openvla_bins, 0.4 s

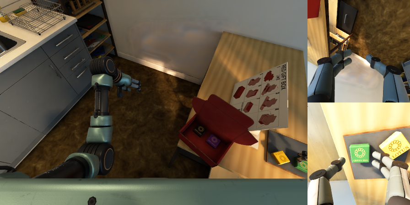R 745 290 667, 10 50 86, -85 -40 33, 65, tips 0 -41 146, 12 41 147, -12 40 146. L -106 -71 730, 35 25 90, -94 8 34, 33, tips 0 26 145, 12 -24 147, -12 -25 147. Base. Head 0 57. Camera 1606, 0 -54 -84

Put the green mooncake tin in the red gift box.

128 143 149 128 128 126 135 128 128 128 128 128 128 128 128 128 128 128 128 128 128 128 68 128 128 128 128 128 128 128 128 128 128 128 128 128 128
